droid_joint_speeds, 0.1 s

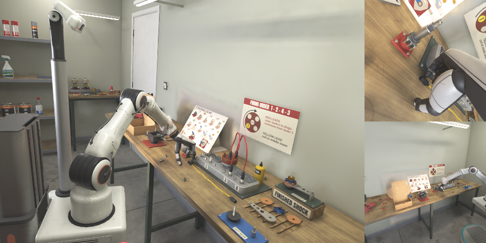R joints -54 45 79 143 -57 -98, 583 489 22, 9 -33 -94, 97 25 0, 45, tips 21 21 176, 21 112 176, 9 62 105, -14 57 94, -30 56 84. Torso joints 519. Base. Camera 158 -832 681, 26 93 -27, 97 -25 8

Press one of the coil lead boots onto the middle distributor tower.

[0.00, 0.01, -0.01, 0.00, 0.00, 0.00, 0.67, -0.022, 0.003, 0.007, 0.000, 0.000, 0.000, 0.000, 0.000, 0.000, 0.000, 0.000, 0.000, 0.000, 0.000, 0.000, 0.000, 0.000, 0.000, 0.00]
